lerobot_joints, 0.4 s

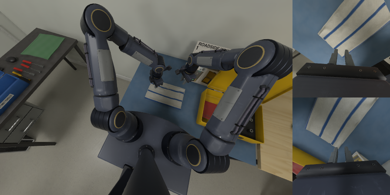R joints -16 53 -4 90 -23 45 -102, 510 -89 121, 0 0 -100, 74 67 0, 22. L joints 5 47 27 113 -59 47 17, 408 94 121, 1 0 -100, -74 -67 0, 22. Torso joints 576. Base. Head 21 67. Camera 28 21 785, 37 14 -92, 35 -94 0
{"right_j1.pos": -16.1, "right_j2.pos": 52.6, "right_j3.pos": -4.4, "right_j4.pos": 89.5, "right_j5.pos": -22.9, "right_j6.pos": 45.2, "right_j7.pos": -101.6, "right_grip.pos": 20, "left_j1.pos": 5.2, "left_j2.pos": 46.9, "left_j3.pos": 27.1, "left_j4.pos": 112.8, "left_j5.pos": -58.7, "left_j6.pos": 47.1, "left_j7.pos": 17.3, "left_grip.pos": 20, "t1.pos": 576.0, "forward.pos": 0.0, "left.pos": 0.0, "turn_left.pos": 0.0, "pan.pos": 20.6, "tilt.pos": 66.9}

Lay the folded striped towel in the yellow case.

{"right_j1.pos": -17.3, "right_j2.pos": 56.6, "right_j3.pos": 2.6, "right_j4.pos": 87.0, "right_j5.pos": -29.5, "right_j6.pos": 47.2, "right_j7.pos": -119.3, "right_grip.pos": 20, "left_j1.pos": -6.6, "left_j2.pos": 48.7, "left_j3.pos": 22.5, "left_j4.pos": 115.5, "left_j5.pos": -57.4, "left_j6.pos": 43.1, "left_j7.pos": 54.7, "left_grip.pos": 20, "t1.pos": 576.3, "forward.pos": -0.1, "left.pos": 0.0, "turn_left.pos": 0.0, "pan.pos": 20.6, "tilt.pos": 66.8}
